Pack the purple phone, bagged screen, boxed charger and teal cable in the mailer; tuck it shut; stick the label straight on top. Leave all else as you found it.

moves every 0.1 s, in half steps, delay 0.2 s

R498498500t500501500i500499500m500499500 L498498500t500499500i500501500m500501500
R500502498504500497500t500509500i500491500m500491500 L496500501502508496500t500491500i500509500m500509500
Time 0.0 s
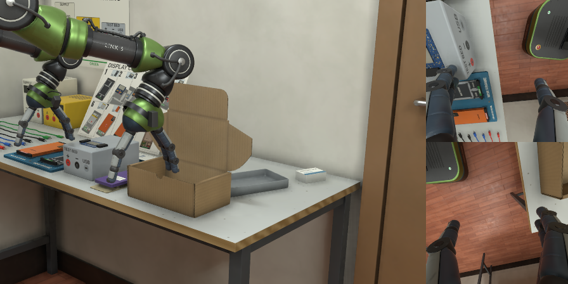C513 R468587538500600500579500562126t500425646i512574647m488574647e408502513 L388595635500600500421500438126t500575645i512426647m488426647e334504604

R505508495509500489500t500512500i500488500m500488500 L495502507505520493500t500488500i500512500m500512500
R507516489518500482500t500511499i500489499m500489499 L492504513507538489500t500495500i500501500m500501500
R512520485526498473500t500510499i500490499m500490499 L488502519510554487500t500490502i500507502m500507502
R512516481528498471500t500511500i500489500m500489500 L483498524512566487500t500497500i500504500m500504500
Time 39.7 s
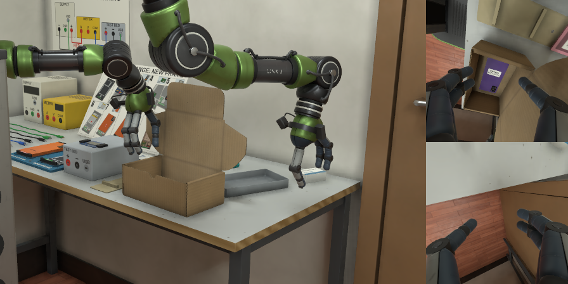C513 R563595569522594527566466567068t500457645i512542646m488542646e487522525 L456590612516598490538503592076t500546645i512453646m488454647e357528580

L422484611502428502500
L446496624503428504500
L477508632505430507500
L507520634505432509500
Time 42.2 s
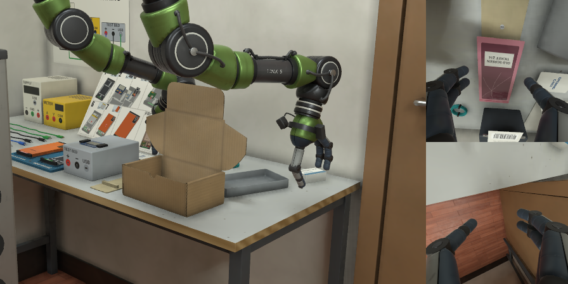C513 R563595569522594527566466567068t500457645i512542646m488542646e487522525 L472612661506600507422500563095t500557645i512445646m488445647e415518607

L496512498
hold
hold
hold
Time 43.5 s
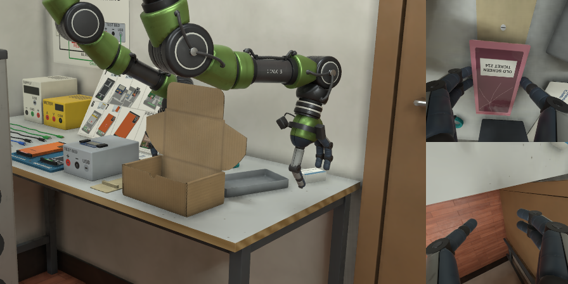C513 R563595569522594527566466567068t500457645i512542646m488542646e487522525 L472618661506600507422500563076t500546645i512453646m488453647e419514610

Lt500486499i500511500m500510500
L498496500t500481498i500514499m500514499
L498478502
L496452501498502500500t500482498i500516499m500515499
L490418503494510497500
L480390501491518495500
L466376500489528495500
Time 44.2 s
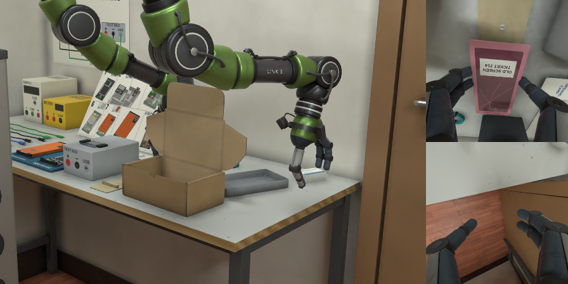C513 R563595569522594526566466567068t500457645i512542646m488542646e487522525 L472612661506600506423501564075t500545645i512453646m488454647e414518607

L452374498487538492500
L440382493487544494500
L431392485489548495500
L426400477493548495500
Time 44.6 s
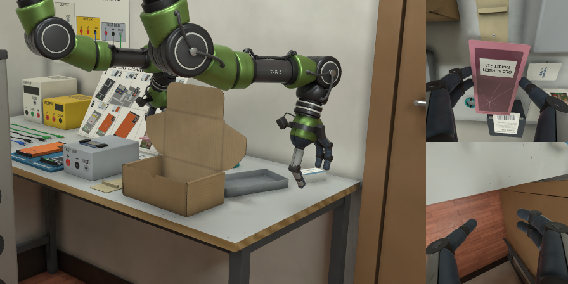C513 R563595569522594527566466567068t500457645i512542646m488542646e487522525 L466594661510600498434508575075t500545645i512453646m488454647e403523602

L422408464495548495500
L420414450496550498500
L420420434496550498500
L424428416496550500500
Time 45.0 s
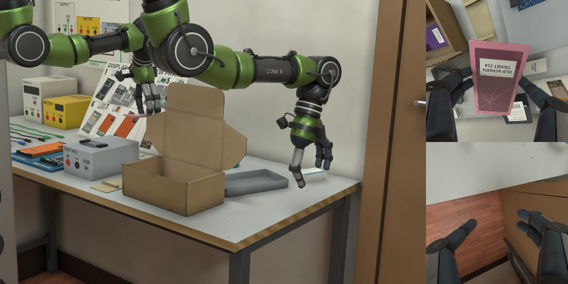C513 R563595569522594527566466567068t500457645i512542646m488542646e487522525 L455578656511599491457513589075t500545645i512453646m488454647e389528595

L430436401496548500500
L442450384496548500500
L455466375494548499500
L476488372494546499500
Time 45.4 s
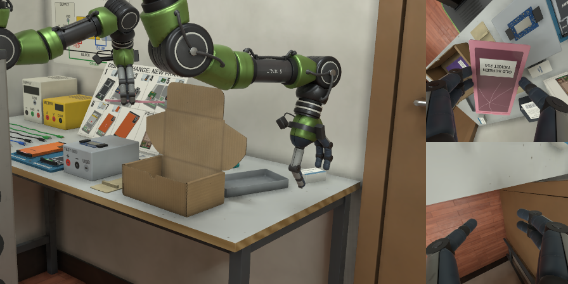C513 R563595569522594527566466567068t500457645i512542646m488542646e487522525 L442565640508599486487515598075t500545645i512453646m488454647e371529582

L497508377494546499500
L526534388498546500500
L551554400502546498500
L571570414506546497500
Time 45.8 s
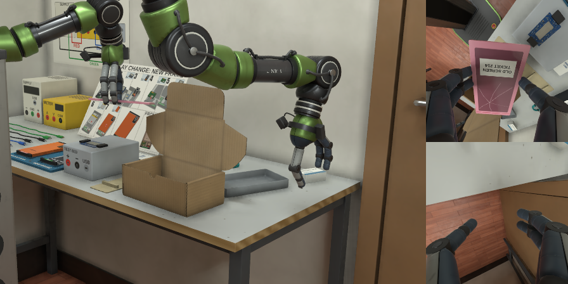C513 R563595569522594527566466567068t500457645i512542646m488542646e487522525 L439564621505598482511517598075t500545645i512453646m488454647e361528577

L588578426509546493500
L599582436511544491500
L602584442511544489500
L605584447512542487500
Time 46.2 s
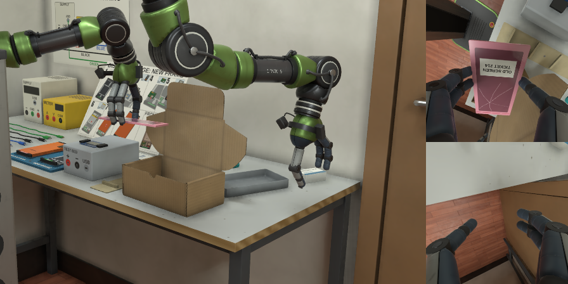C513 R563595569522594526566466567068t500457645i512542646m488542646e487522526 L451575608501599486536513592075t500545645i512453646m488454647e359528581

L601584452512540487500
L583576462509534489500
L562564473507524491500
L534542484505514493500
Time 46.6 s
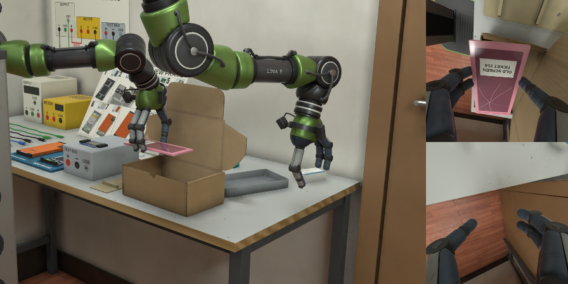C513 R563595569522594526566466567068t500457645i512542646m488542646e487522525 L468589600504600492558504581075t500545645i512453646m488454647e368529584

hold
hold
L500500500
hold
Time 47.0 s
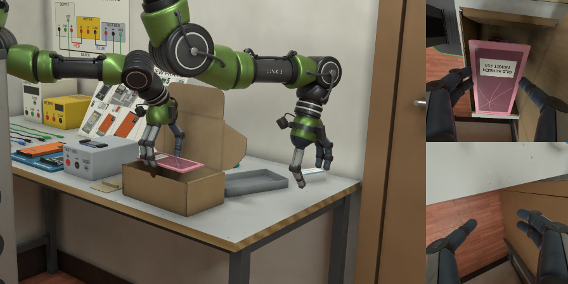C513 R563595569522594527566466567068t500457645i512542646m488542646e487522525 L474596597506600495565500576075t500545645i512453646m488454647e373529584

hold
hold
L500524502
L500548502
L501570504
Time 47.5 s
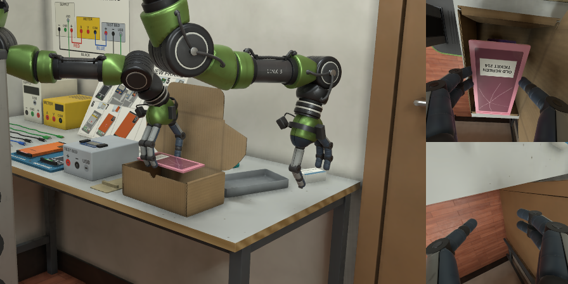C513 R563595569522594527566466567068t500457645i512542646m488542646e487522525 L474596597507600495565499576075t500545645i512453646m488454647e373529584

L503578506
L503574506
L501566504
L502552502
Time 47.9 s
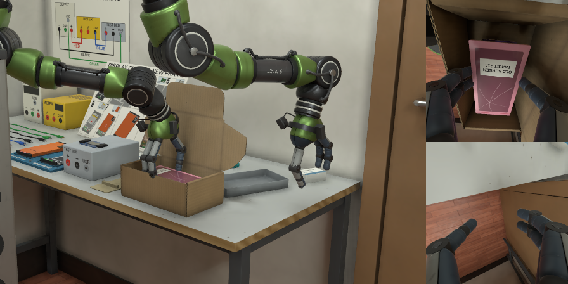C513 R563595569522594527566466567068t500457645i512542646m488542646e487522525 L475609598507600495565500576074t500545645i512454646m488454647e377529585

L500542502498500500500
L498528502
hold
hold
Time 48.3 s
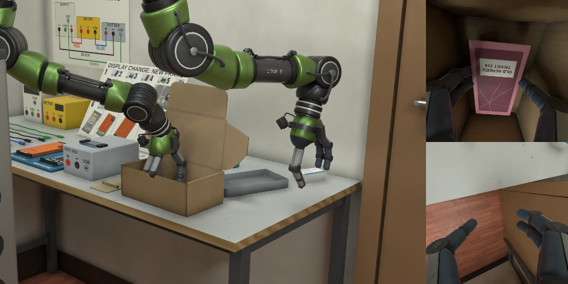C513 R563595569522594527566466567068t500457645i512542646m488542646e487522525 L476616598507600495565500576074t500545645i512454646m488454647e380529585

hold
Lt500486499i500512500m500511500
Lt500495500i500504500m500504500
Lt500501500i500499500m500499500
Lt500502500i500498500m500498500
Lt500503500i500497500m500497500
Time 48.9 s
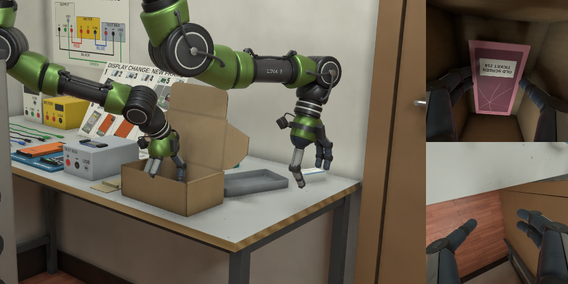C513 R563595569522594527566466567068t500457645i512542646m488542646e487522525 L476617599507600495565499576075t500545645i512453647m488453647e380529585

Lt500504500i500496500m500496500
hold
Lt500504499i500496499m500496499
Lt500504499i500496499m500496499
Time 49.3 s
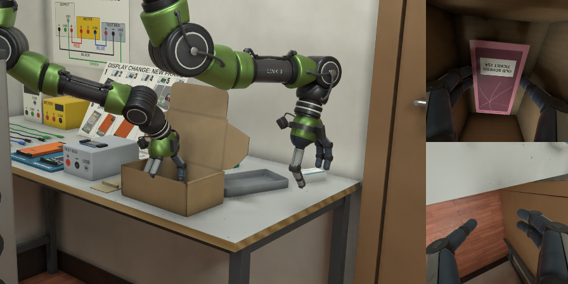C513 R563595569522594527566466567068t500457645i512542646m488542646e487522525 L476617599507600495565499576080t500548645i512451647m488451647e380529585

Lt500504499i500495499m500495499
R498498502500502500500 Lt500504499i500494499m500494499
R499492510504510502500 Lt500505499
R501486522506520503500 L498494500i500493499m500493499
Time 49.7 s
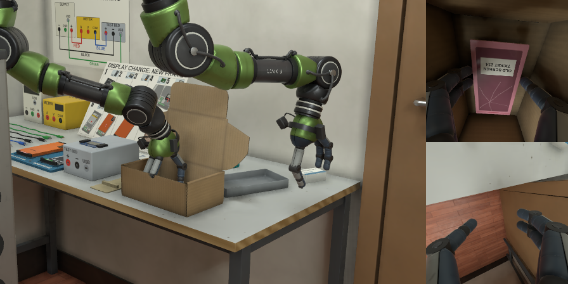C513 R563595569522594527566466567068t500457645i512542646m488542646e487522525 L476617599507600495565499576081t500549645i512451647m488451647e380529585

R503476539511532505500 L498474500
R503468553513542508500 L498446500t500505499i500492499m500492499
R506462565517550510500 L498410500
R507456571517554510500 L496384500
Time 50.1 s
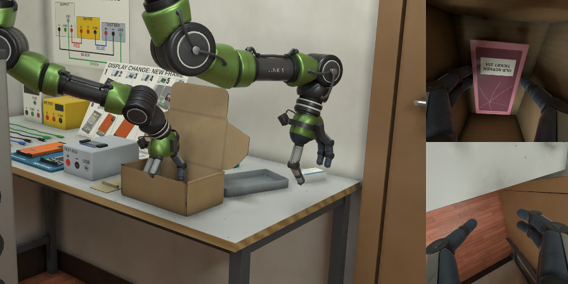C513 R563593572523593527572465560068t500457645i512542646m488542646e488521526 L476617599507600494565500576084t500550645i512450646m488450647e380529585

R508452578519554510500 L494368497m500499500
R510450582519554510500 L489362495500502500500t500498501i500501501m500501501
R511448586521554511500 L475362491502502498500t500492501i500507501m500507501
R511448588521554511500 L459364487502504496500t500485501i500513501m500512501
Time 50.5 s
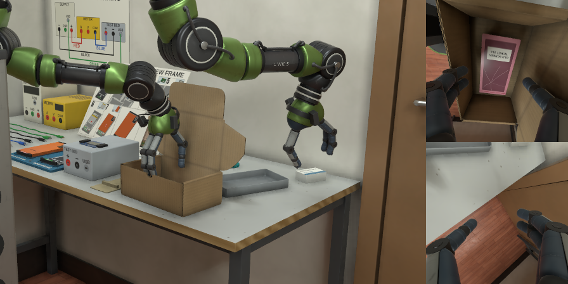C513 R565587583526592528588465533068t500457645i512542646m488542646e492519530 L476600599507600494565500576093t500554644i512443646m488444646e375529584

R511446590521554511500 L447366489501502494500t500482499i500515500m500515500
R509446588519552510500 L442366497501502492500t500506500i500499500m500500499
R509446590519552508500 L448364514499500494500i500495500m500495500
R509446590519552508500 L458366529499498494500
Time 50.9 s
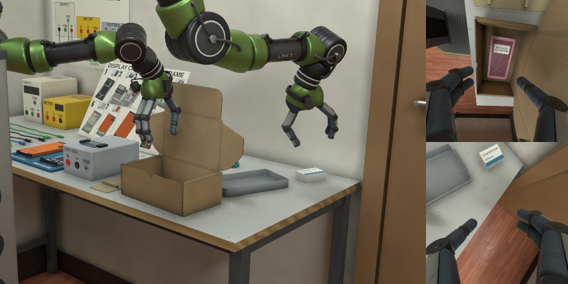C513 R568577600530591530595470496068t500457645i512542646m488542646e496515536 L470574597510599495566497575065t500538645i512456647m488456647e365529584

R511446590519552508500 L476372549496498498500m500497500
R511446590519552510500 L496382568496500498500t500501500
R513446590519552510500 L519400587496500500500
R511448588519552510500 L540420602498502502500
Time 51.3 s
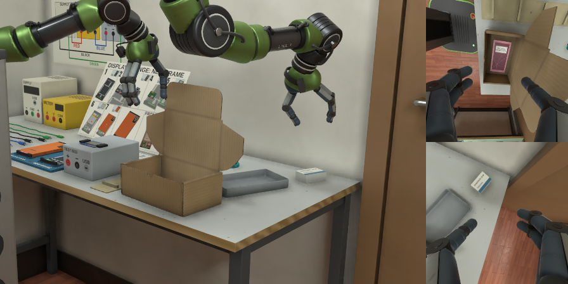C513 R569570613534590529592476468068t500457645i512542646m488542646e497513540 L463555601514599495565495576084t500551646i512450647m488450647e363529584

R511446588519554510500 L557442610
R509446588519554510500 L570462616
R507446588519552510500 L576482616
R506448581517548508500 L580494617500500502500
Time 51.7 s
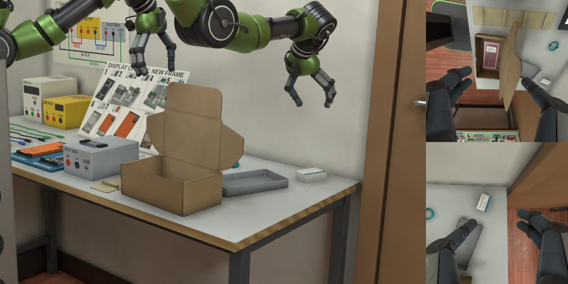C513 R571561628537589527579486440068t500457645i512542646m488542646e499509546 L469541616513599492566497575085t500551646i512450647m488450647e378529585

R502456567515540506500 L582506615
R502466549512530503500 L585512613500498500500
R500480528508518503500 L585522611500496500500
L587528610500494500500
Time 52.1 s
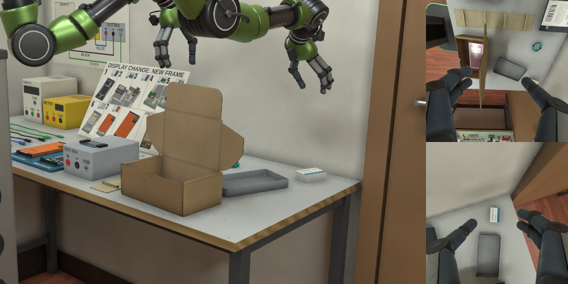C513 R573553642539589525559497419068t500457645i512542646m488542646e500505553 L482539636512599491566499575085t500551646i512450647m488450647e396526595

L585534609500494500500
L583538609500492498500
R496498498 L579540609500492498500
L571540608500492498500
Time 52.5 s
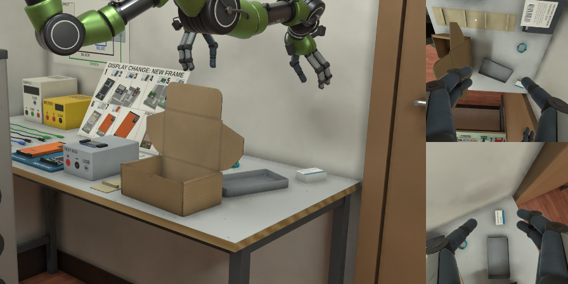C513 R573550646540588524552500415068t500457645i512542646m488542646e500503555 L497543655511599491564500577085t500551646i512450647m488450647e410520605

L559530596500492498500
L540520580
L522510549
hold
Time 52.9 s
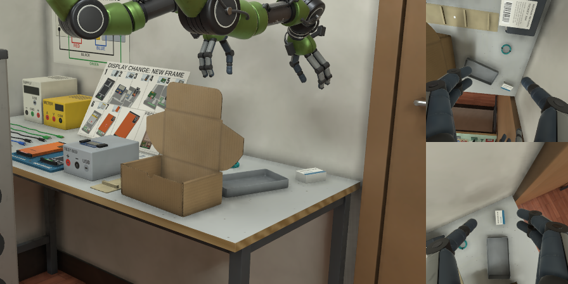C513 R573551646540588524552500415068t500457645i512542646m488542646e500504555 L509550673511599490561501579085t500551646i512450647m488450647e422511616

hold
hold
hold
hold
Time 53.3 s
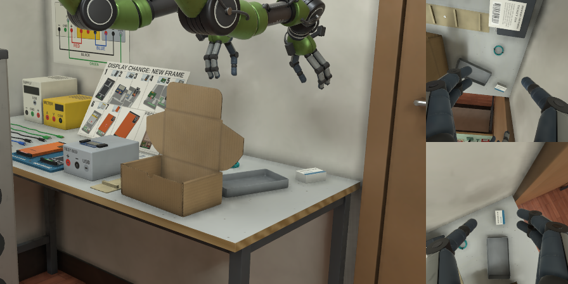C513 R573551646540588524552500415068t500457645i512542646m488542646e500504554 L512551680512599490560501580085t500551646i512450647m488450647e425507620

hold
hold
R498504498e503502504 L498504498e504502502
R498514498e503512504 L498514498e504514502
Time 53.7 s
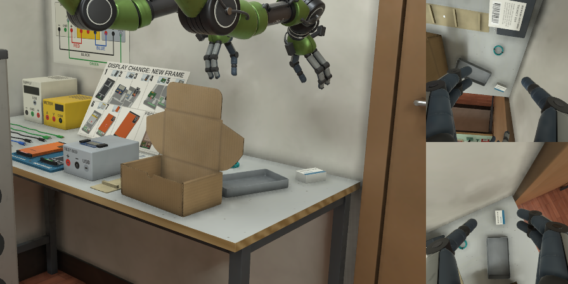C513 R573550646540588524552500415068t500457645i512542646m488542646e500504555 L512551680512599491560500580085t500551646i512450647m488450647e425507620

R498530498e503528504 L498530498e504528502
R498544498e503540504 L498544498e504542502
R498556500e501548504 L498558500e502550502
R498566500e501552504 L498566500e502554502
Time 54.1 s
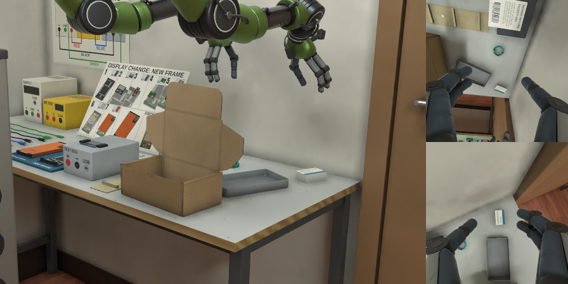C513 R573555646540588525552500415068t500457645i512542646m488542646e500508555 L512555680512599491560500580085t500551646i512450647m488450647e425511620

R496566500e501552504 L498566500e502554502
R496560498e501552504 L498560500e502552502
R496554498e501550504 L498554498e502552502
R498548498e503550504 L498550498e504550502
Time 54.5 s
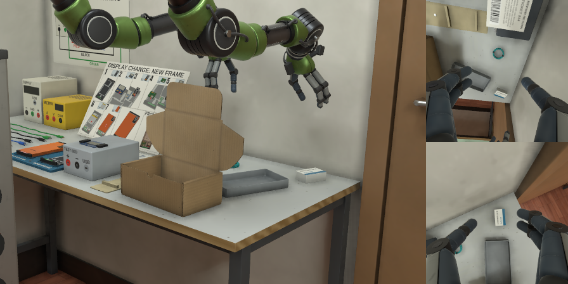C513 R573566646540589524552500415068t500457645i512542646m488542646e500517555 L512567680512599491560500580085t500551646i512450647m488450647e425521620

R498550498e503550504 L498550498e504552502
R498554500e503550504 L498554498e504552502
R498556500e503550504 L498556500e502552502
R498554500e503550504 L498554500e502552502
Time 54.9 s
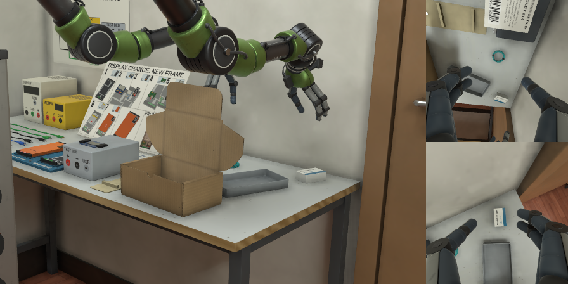C513 R573575646540588524552500415068t500457645i512542646m488542646e500527554 L512576680512599491560500580085t500551646i512450647m488450647e425530620

R498552498e503552504 L498554500e502552502
R498550498e502552502 L498552498e502552502
R498552498e502552502 L498552498e502552502
R498552498e503552504 L498552498e502552502
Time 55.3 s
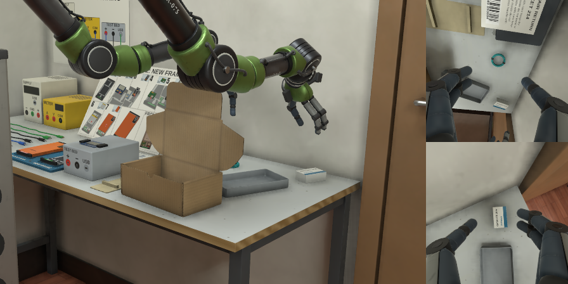C513 R573583646540588524552500415068t500457645i512542646m488542646e500534555 L512584680512599491560500580085t500551646i512450647m488450647e425537620

R498548498e503552504 L498548500e504552502
R498538500e503548504 L498538500e503550504
R498524500e503534504 L498524500e503534504
Re501514504 Le502516502
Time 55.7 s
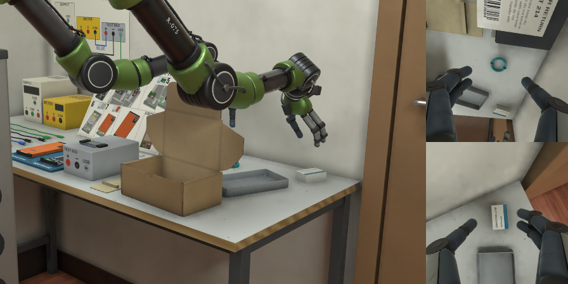C513 R573592646540588525552500415068t500457645i512542646m488542646e500543555 L512593680512599491560500580085t500551646i512450647m488450647e425546620

hold
hold
hold
hold
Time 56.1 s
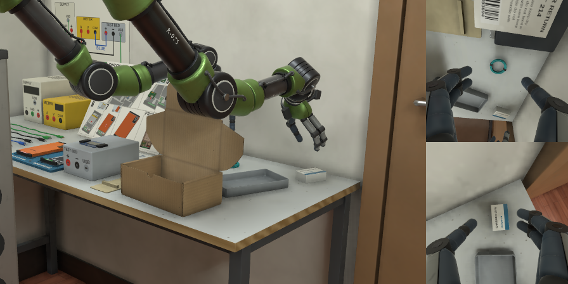C513 R573594646540588525552500415068t500457645i512542646m488542646e500548555 L512595680512599491560500580085t500551646i512450647m488450647e425551620

hold
R502522498500502500500
R504546497
R509572495
R510582497
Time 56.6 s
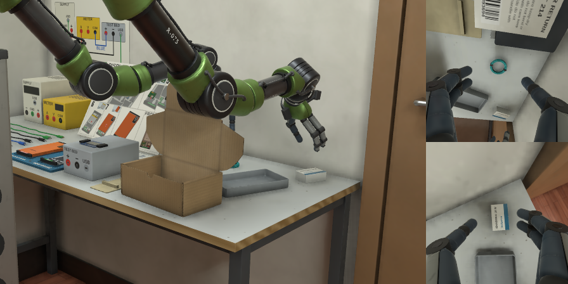C513 R573595646540588524552500415068t500457645i512542646m488542646e500548555 L512595680512599491560500580085t500551646i512450647m488450647e425551620

R508584497
R504578499
R499566496
R498548498500502498500
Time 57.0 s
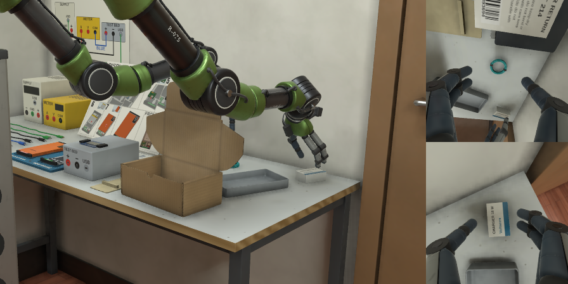C513 R575608646540589524552500414068t500457645i512542646m488542646e502545556 L512595680512599491560500580085t500551646i512450647m488450647e425551620

R496528498
hold
hold
hold
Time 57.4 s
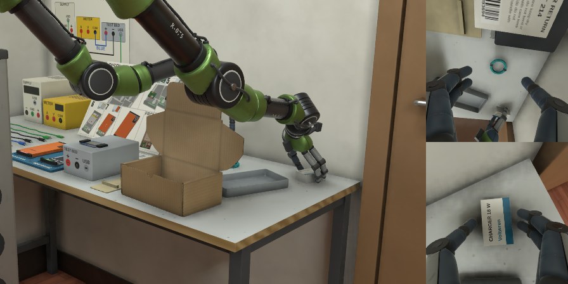C513 R576618646540588524551500414068t500457645i512542646m488542646e504543558 L512595680512599491560500580085t500551646i512450647m488450647e425551620

hold
Rt500505500i500495500m500495500
hold
Rt500505500i500495500
R496500498t500505500i500495500m500495500
